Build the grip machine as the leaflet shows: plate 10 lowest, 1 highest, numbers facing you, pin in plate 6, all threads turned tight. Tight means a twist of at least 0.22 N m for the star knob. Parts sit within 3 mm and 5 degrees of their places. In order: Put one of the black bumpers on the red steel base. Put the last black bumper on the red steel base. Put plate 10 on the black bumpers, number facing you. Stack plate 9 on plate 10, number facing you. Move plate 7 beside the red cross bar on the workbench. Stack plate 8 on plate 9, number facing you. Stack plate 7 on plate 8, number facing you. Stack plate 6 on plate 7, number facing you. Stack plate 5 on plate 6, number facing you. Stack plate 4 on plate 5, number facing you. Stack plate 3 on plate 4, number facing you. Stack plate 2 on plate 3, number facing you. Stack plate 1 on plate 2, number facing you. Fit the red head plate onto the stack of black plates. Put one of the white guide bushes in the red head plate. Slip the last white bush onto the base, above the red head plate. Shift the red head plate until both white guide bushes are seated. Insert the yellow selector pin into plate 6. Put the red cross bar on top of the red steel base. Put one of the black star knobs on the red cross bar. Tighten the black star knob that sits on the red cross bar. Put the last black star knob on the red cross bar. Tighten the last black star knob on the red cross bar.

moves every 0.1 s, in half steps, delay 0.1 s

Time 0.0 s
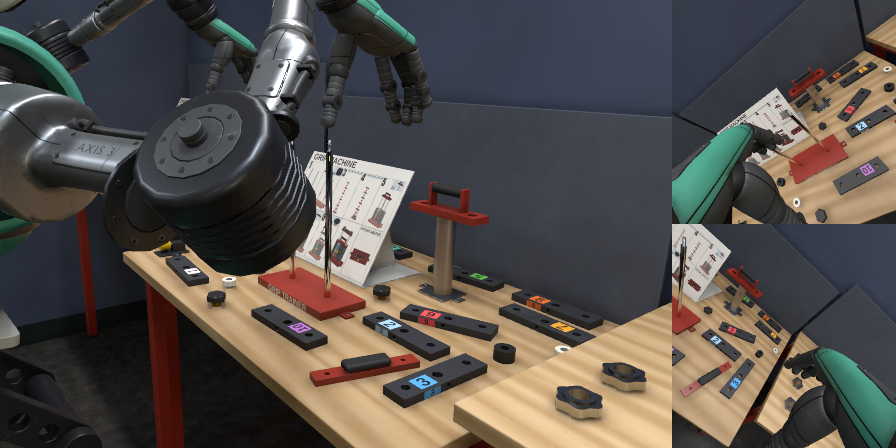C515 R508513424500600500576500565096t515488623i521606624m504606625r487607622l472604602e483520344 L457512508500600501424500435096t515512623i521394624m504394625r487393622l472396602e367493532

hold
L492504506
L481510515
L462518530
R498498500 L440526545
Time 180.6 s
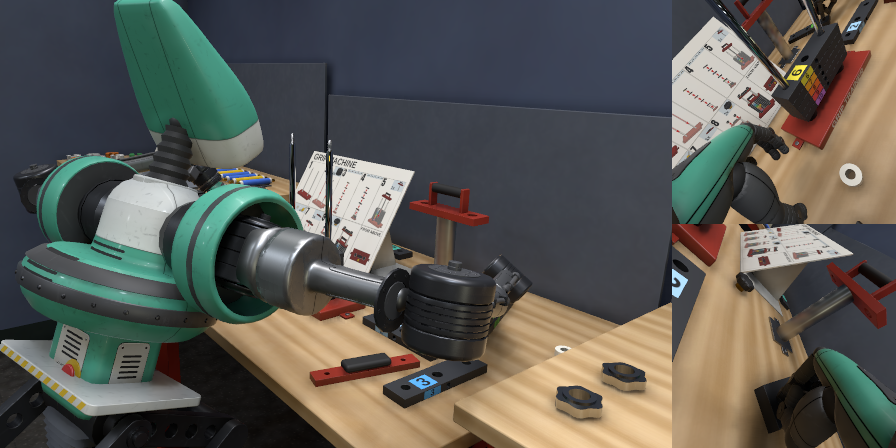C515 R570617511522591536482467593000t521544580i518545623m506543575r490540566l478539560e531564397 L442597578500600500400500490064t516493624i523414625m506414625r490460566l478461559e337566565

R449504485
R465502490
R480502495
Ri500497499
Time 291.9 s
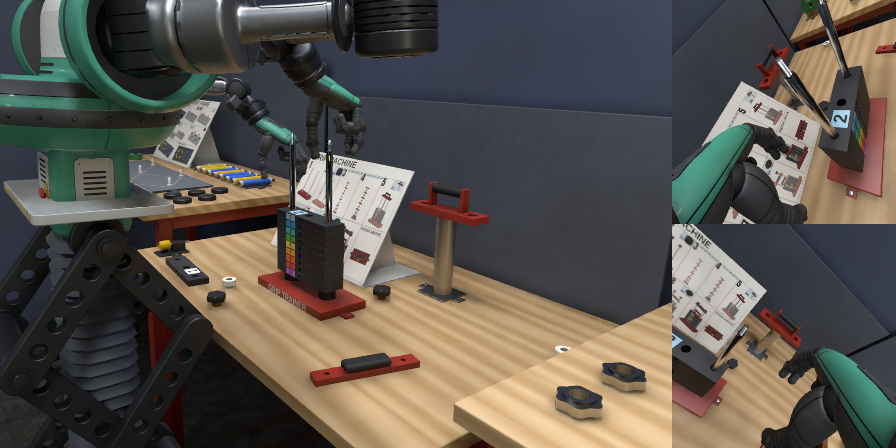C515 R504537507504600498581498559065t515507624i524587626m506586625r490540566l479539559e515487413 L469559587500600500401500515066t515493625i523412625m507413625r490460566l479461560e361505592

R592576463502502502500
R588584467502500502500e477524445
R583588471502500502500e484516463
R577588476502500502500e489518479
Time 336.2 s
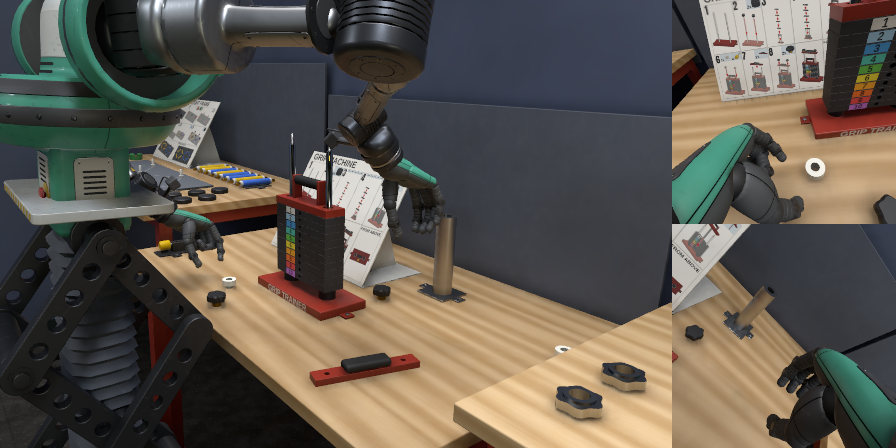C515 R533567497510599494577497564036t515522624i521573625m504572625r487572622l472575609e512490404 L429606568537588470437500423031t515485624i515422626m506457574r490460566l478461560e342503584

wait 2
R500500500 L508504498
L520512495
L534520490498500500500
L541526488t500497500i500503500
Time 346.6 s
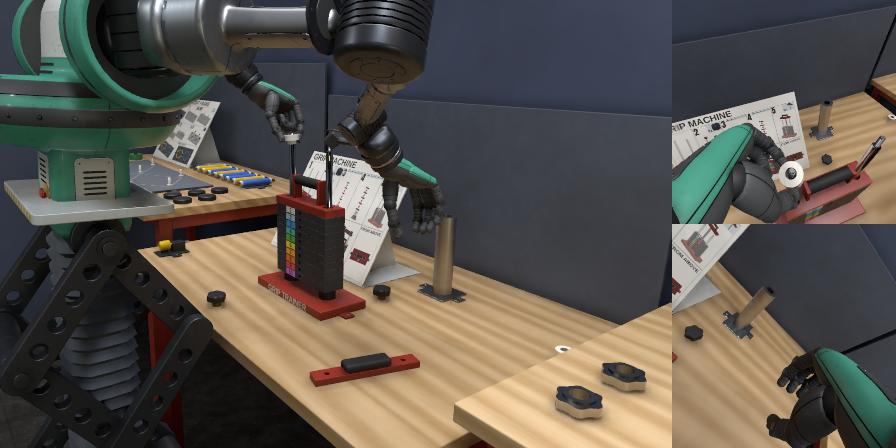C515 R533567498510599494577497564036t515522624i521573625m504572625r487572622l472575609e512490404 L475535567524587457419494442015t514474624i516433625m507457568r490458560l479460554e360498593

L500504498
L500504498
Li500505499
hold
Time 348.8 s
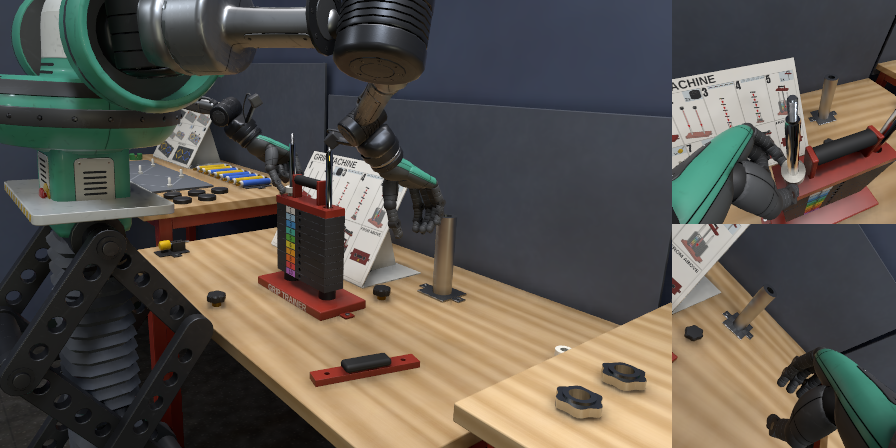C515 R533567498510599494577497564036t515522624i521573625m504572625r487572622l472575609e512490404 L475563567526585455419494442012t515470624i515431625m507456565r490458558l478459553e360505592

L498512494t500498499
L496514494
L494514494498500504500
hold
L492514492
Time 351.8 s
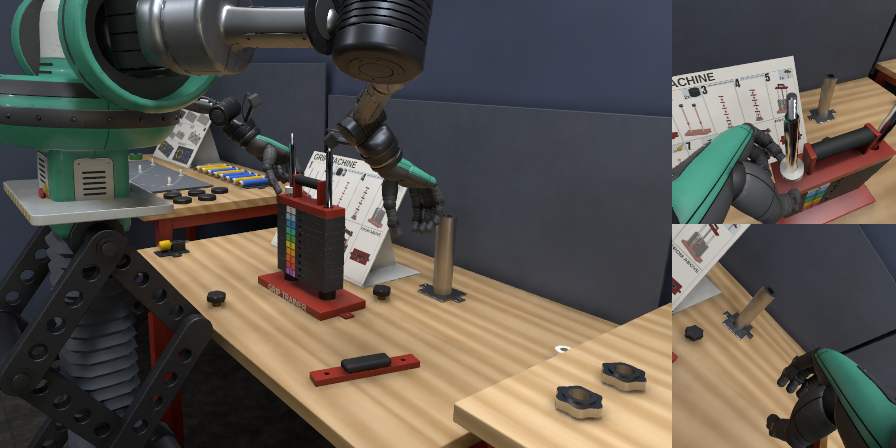C515 R533567498510599494577496564036t515522624i521573625m504572625r487572622l472575609e512490404 L474563566525585454419492442024t515480624i515426624m507457568r490458559l478459554e360505592

Lt500503500i499493501m499500504r500502504
Li499493502m500500503l500500502
Lr499499503l501502503
Li499493501m500500501l500500501
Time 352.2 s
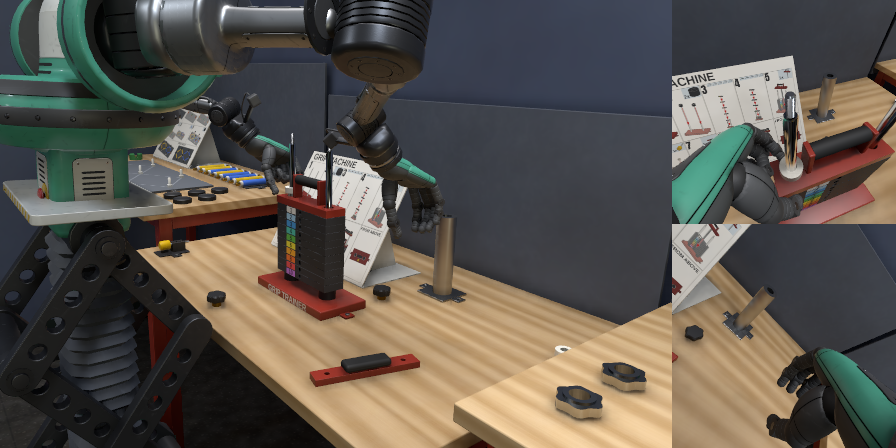C515 R533566497510599494577496564036t515522624i521573625m504572625r487572622l472575609e512490404 L474563566525585454419492442029t515483624i516424625m506456574r490461564l478459557e360505591

Li498492500l500501501
Rt500499500
Rt500494502i499506502m500494497r500498499
Rt500484502i498518502m501482485r501483490l502491499 Li498492501l501500501
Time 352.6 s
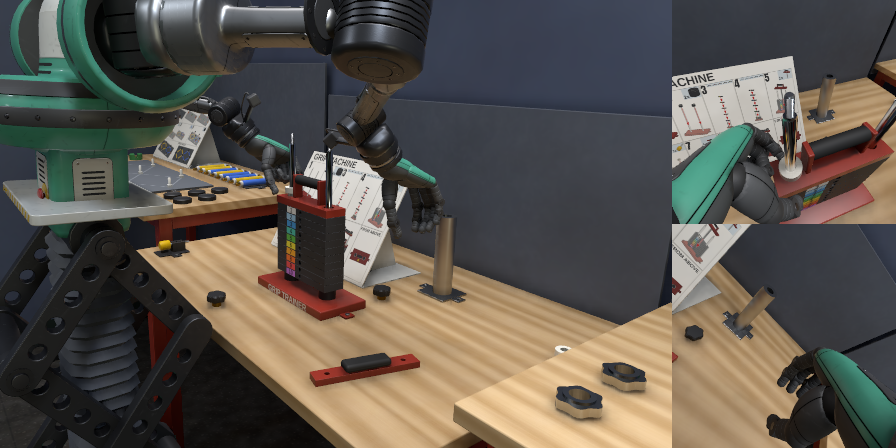C515 R533566497510599494577496564036t515521624i521573625m504572625r487572622l472575609e512490404 L474563566526585453419493442029t515483624i515423625m506456574r490460565l478461559e360505591

Rt500475500i495527499m502473466r502469470l505474488 Ll501500501
Rt500474497i495524496m502479460r502474457l507465466 Li498491501
Rt500482497m501493472r502488459l504477459
Ri499506498m500500485r501497479l501492469
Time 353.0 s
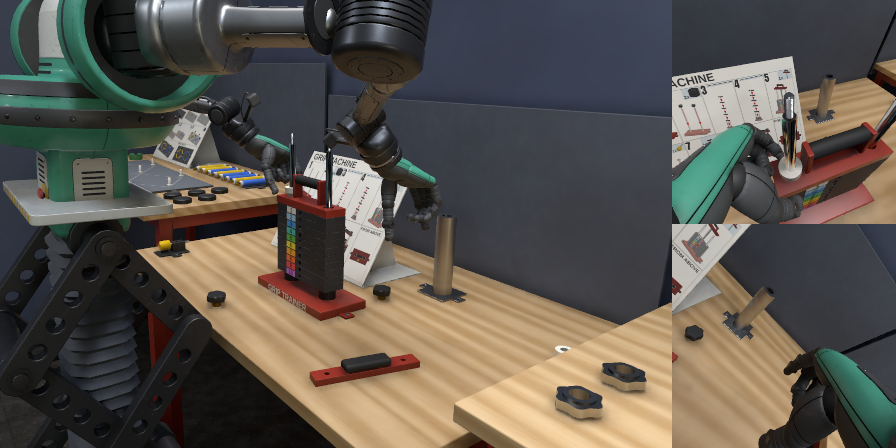C515 R533566497510599494577496564064t515493624i516602624m506544585r489540582l479541584e512490404 L474563566526585453419493442029t515484624i515423626m506456574r490460566l479461560e360505591

Ri500502500m500500493r500500494l500500485
Rr500500498 Li499490500
Rr500500498
Rt500503501i499496501r500501497l500500498
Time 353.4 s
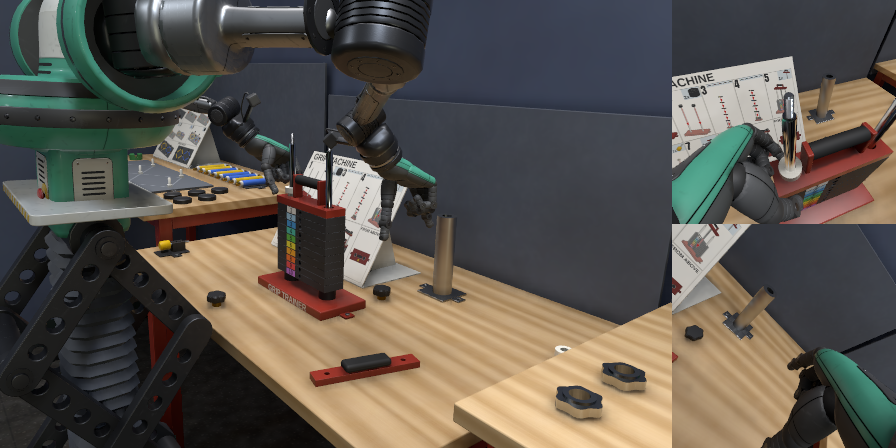C515 R533566497510599494577496564072t515488623i515606624m506544575r490540569l479539561e512490404 L474563566526585453419493442029t515484624i515423626m506456574r490460566l479461560e360505592

R512508497502506502500t500510502i499489502 L498514502
R528518490504516506500t500511501i500488501 L496508508i498490500
R553534479511532509500t500511500i500487500 L491498519
R578548468519548511500t500510500i500489500 L482484533
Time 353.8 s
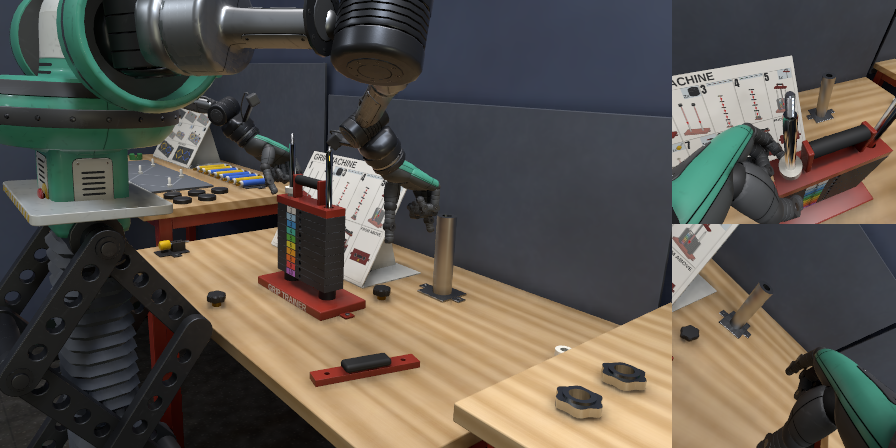C515 R536569496507600496582497557055t515499625i515593625m506544575r490541566l478539560e512491404 L473563566525585453419492442031t515484624i515419626m506456574r490460566l479461560e359504591

R592560459525558511500t500511500i500488500e498520498 L478472539500500502500i500502500
R600566454527564509500t500512500i500494500 L474468541i501508500
R602568452530568506500i500495500 L476474533i501509500
R601570450532568502500t500503500i500494500m500500499r500500499 L483482525
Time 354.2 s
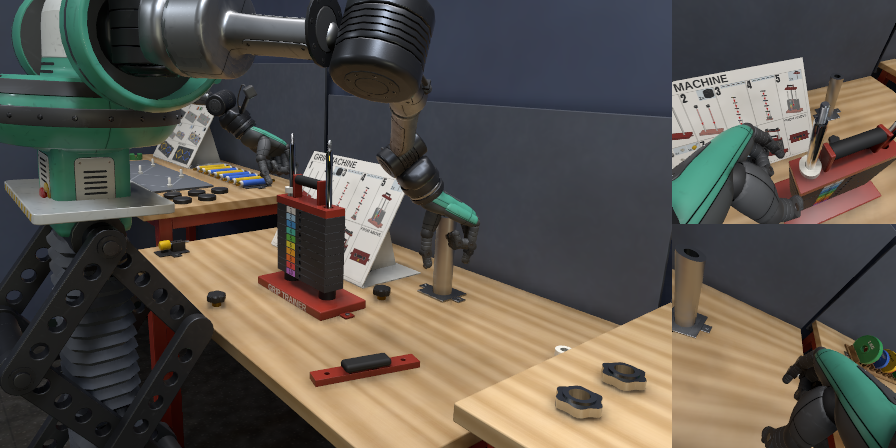C515 R556582488500599512598498518035t515512625i515581625m506544575r490541566l478539560e512497405 L469558574524585453419490442031t515484624i514419626m506456574r490460566l479461560e353499590

R601570450532568498500t501513499i502482498m500500497r500500497l501501498 L493490514
R600570452530568496500t500501500i500499500m501500500r500499500l501500500e508542540
R596568455530568492500i500505500m500500501r500500501
R590566459527564488500r500500501l500500501
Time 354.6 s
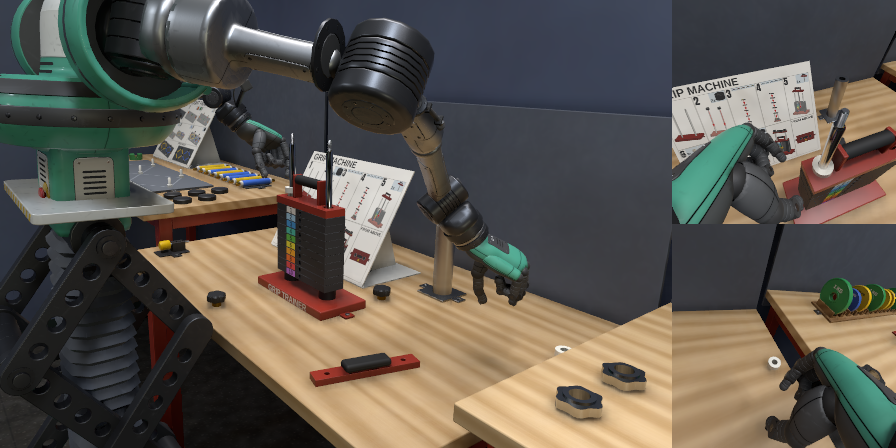C515 R578596479511594532595500469024t515519624i516573625m507544573r490540565l479539559e513506411 L467556577523585453419490442030t515484624i515422626m506456574r490460566l479461560e352498590

R572554466521554489500
R551538477515538489500
R527520486508522494500
R510508495504510496500
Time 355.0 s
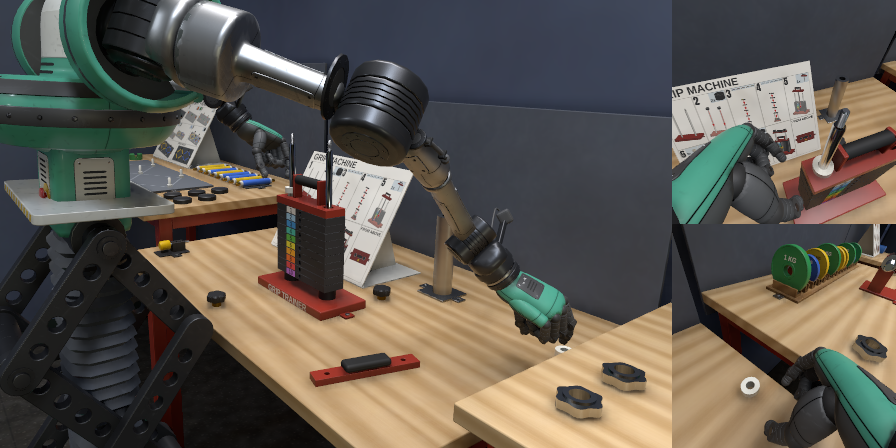C515 R592606473529588538579501439031t515515625i515578625m506544574r490540566l479539559e512514420 L467556577523585453419490442030t515484624i515422626m506456574r490460566l479461560e352498590

hold
hold
hold
hold
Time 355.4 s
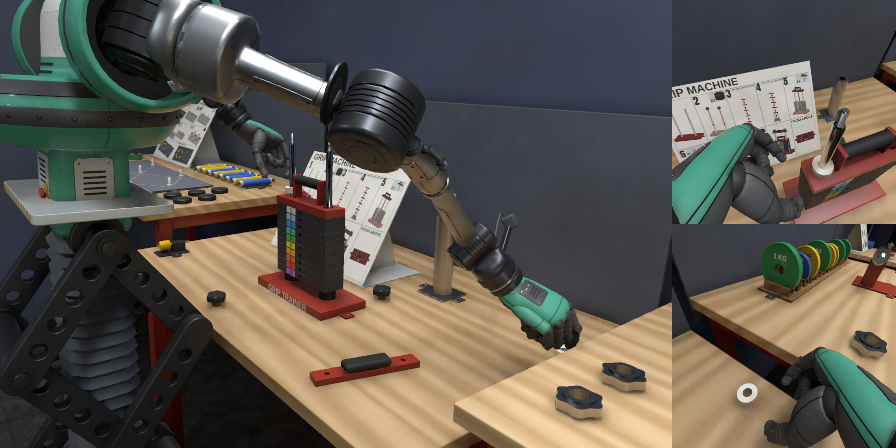C515 R593606472531587538578500437031t515515625i515578625m506544574r490540566l479539559e512515420 L467556577523585453419490442030t515484624i515422626m506456574r490460566l479461560e352498590

R508506508
R517512515498500500500
R527518525
R536522530t500504500i499498500
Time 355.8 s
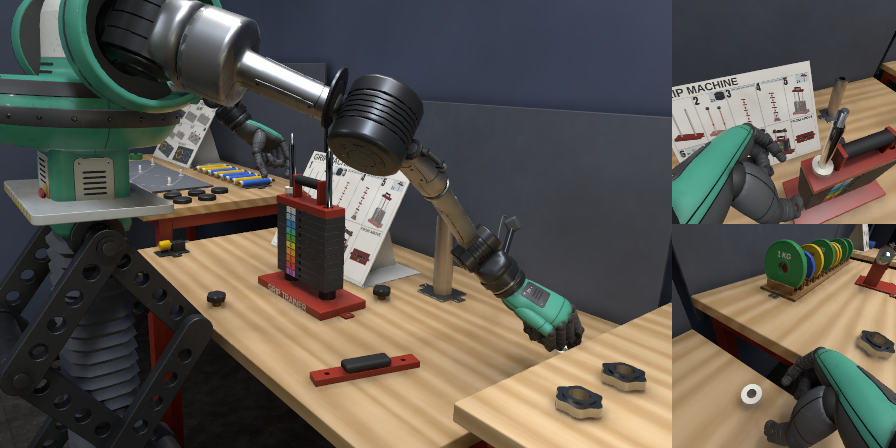C515 R596608475530588537578500437031t515515625i515578625m506544574r490540566l479539559e512518426 L467556577523585453419490442030t515484624i515422626m506456574r490460566l479461560e352498590

R532526530i500497500
R525528527t500508499i500493500m500500497r500500497l500500498
R517526519498502500500t500501499i500500501m500500501r500499500l500500501
R509522514t500505499i500496499m500500499r500500499l501500500
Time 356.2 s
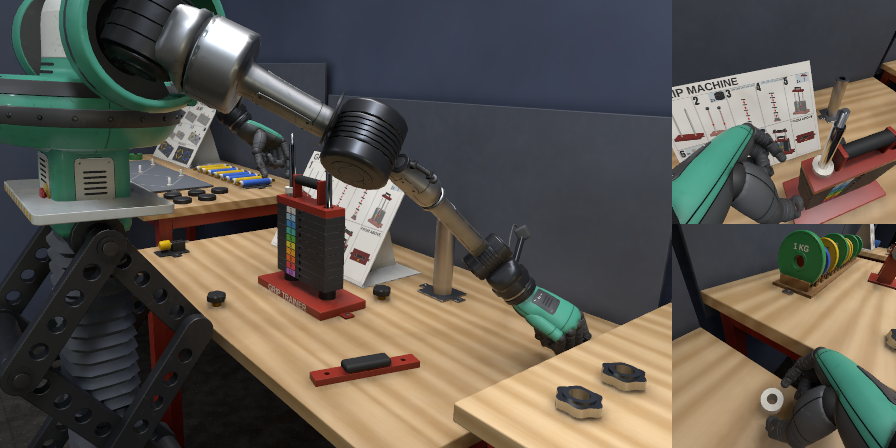C515 R603614481530588537578500437022t515521624i515574625m506544573r490540565l478539558e508525441 L467556577523585453419490442030t515484624i515422626m506456574r490460566l479461560e352498590

R504514508500500500500t500500501i500498500m500500502r500500501l500500501
R502508504t500503501i500495500m500500501
R502502500t500503500r500500501
Rt500505500i500495500
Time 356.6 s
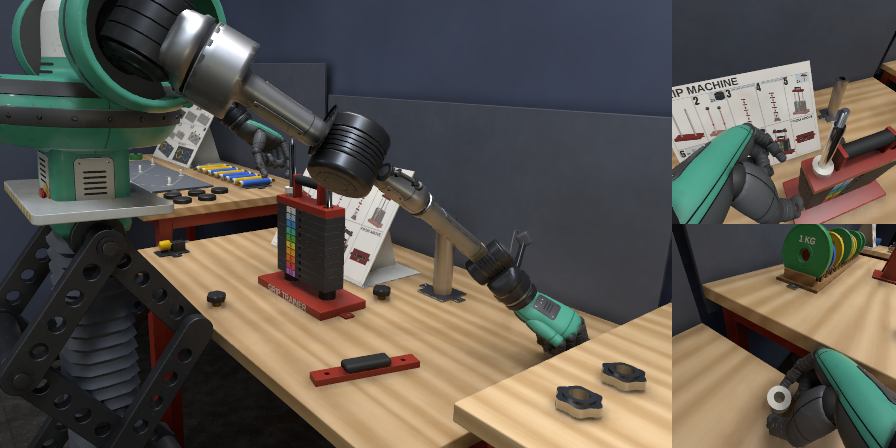C515 R603616482530588538578500437018t515524625i515570625m506543574r490540566l478539559e505529448 L467556577523585453419490442030t515484624i515422626m506456574r490460566l479461560e352498590

Rt500505500i500495500
Rt500504500i500495500
Rt500503499i500497499
Rt501507498i501493498m500500497r500500498l501501498
Rr500500497
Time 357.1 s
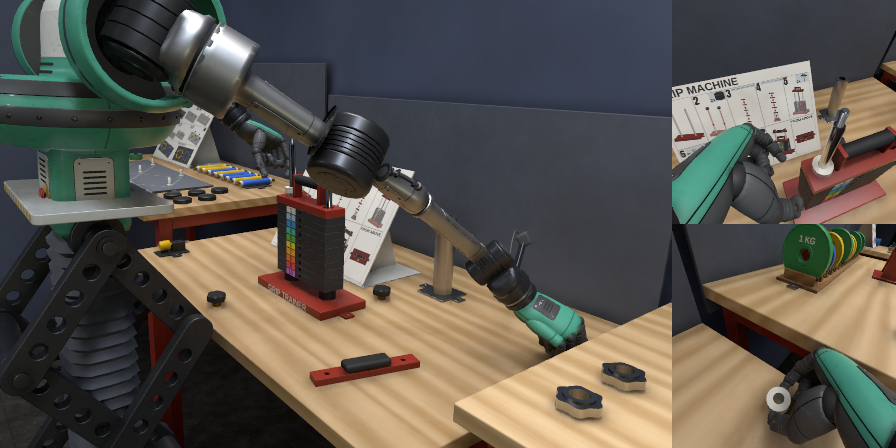C515 R603616482530588537578500437014t515526625i515568626m506543574r490540566l478539559e505529448 L467556577523585453419490442030t515484624i515422626m506456574r490460566l479461560e352498590

R500500500t501508498i501492498m500500497r500500497l501500497
Rm500500497r500500497l500500498
Rt500507499m500500497r500500497l500500498
R500498500m500500497r500500497l500500498
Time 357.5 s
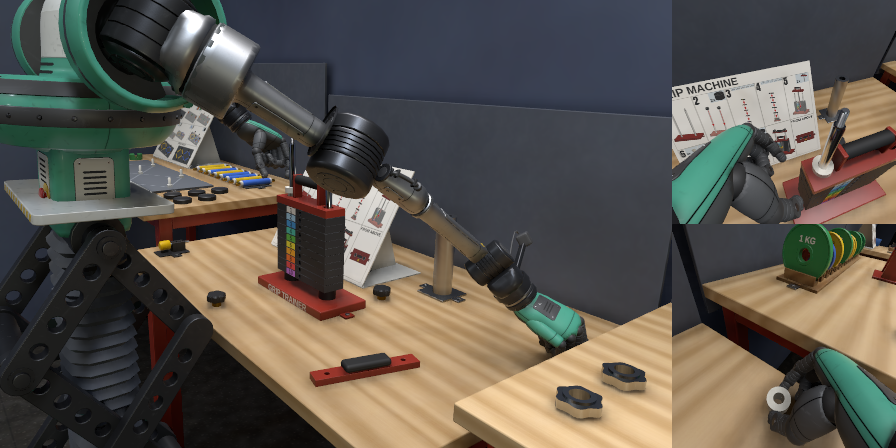C515 R603616482530588537578500437014t515527624i516567625m506544570r490540562l479540556e505529448 L467556577523585453419490442030t515484624i515422626m506456574r490460566l479461560e352498590

R502488502
R502474502m500500497r500501498l500501498
R498456502e537450444
R492440504500498500500
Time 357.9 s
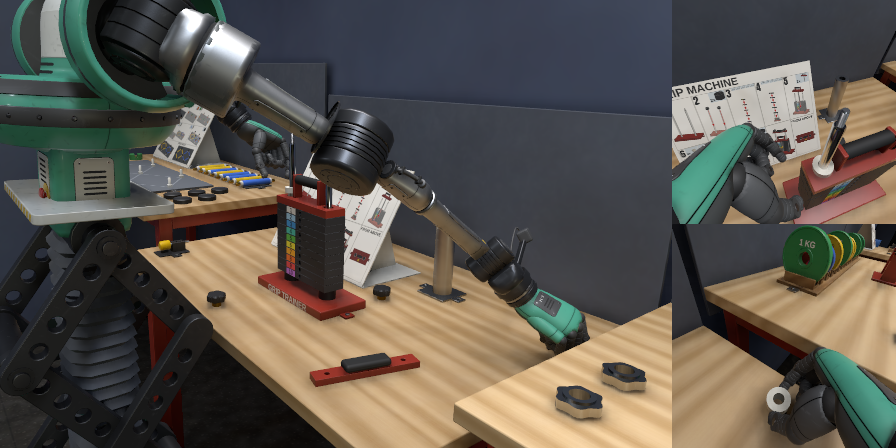C515 R604612482531588537577500437014t515526625i515567625m506544566r490540559l478540554e509524442 L467556577523585453419490442030t515484624i515422626m506456574r490460566l479461560e352498590

R477430511500492500500t501508498m500501499r500501499l500501499
R457422522500482500500
R436420534502468500500
R420420540502458502500e507438413
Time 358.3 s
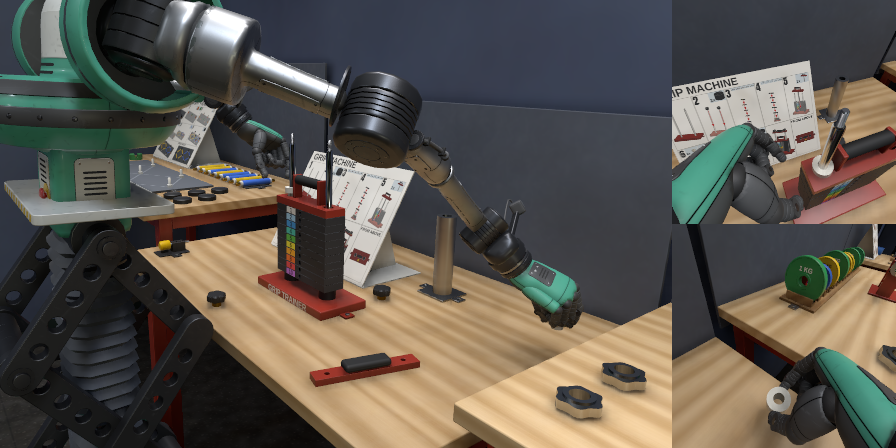C515 R597598485528588539582499443014t515527624i515567625m506544565r490541558l478541553e514511424 L467556577523585453419490442030t515484624i515422626m506456574r490460566l479461560e352498590

R412420545500450502500e500442422
R410418547500446502500e494448430
R410418547500446502500e488452435
R410420547500446502500e487458445
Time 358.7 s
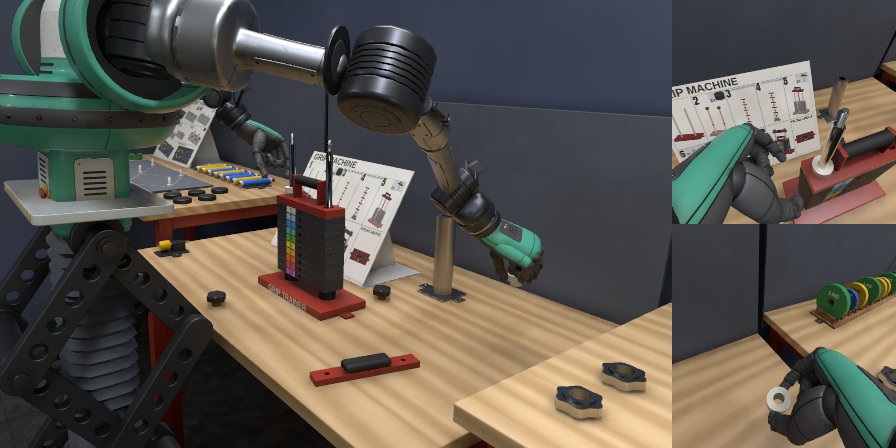C515 R578581495512588546597499475014t515527624i515567625m506545565r490541558l478542553e513500410 L467556577523585453419490442030t515484624i515422626m506456574r490460566l479461560e352498590

R410420547500446502500e488466457
R410420547500444502500e488466463
R411418549502444502500e491466474
R411420549502444502500
